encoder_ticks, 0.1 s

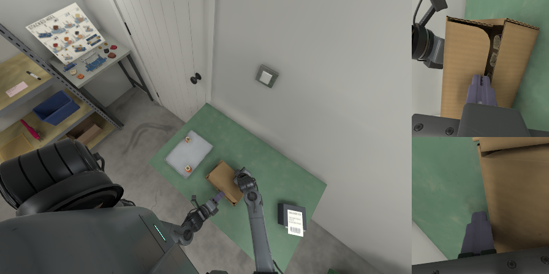R joints 19 8 -55 63 -15 -40 -27, 461 21 53, 35 28 -89, -92 -6 -38, 0. L joints -21 -2 -53 66 53 13 -71, 285 6 89, 92 -3 -39, -39 -2 -92, 2. Torso joints 697. Base. Camera 199 43 986, 26 28 -92, 73 -68 0
2260,2140,1421,2761,1880,1596,1743,0,1815,2024,1447,2793,2652,2191,1235,2,697,0,0,2048

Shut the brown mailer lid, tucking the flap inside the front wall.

2258,2141,1417,2763,1886,1598,1741,0,1826,2020,1453,2782,2645,2191,1239,6,697,0,0,2048
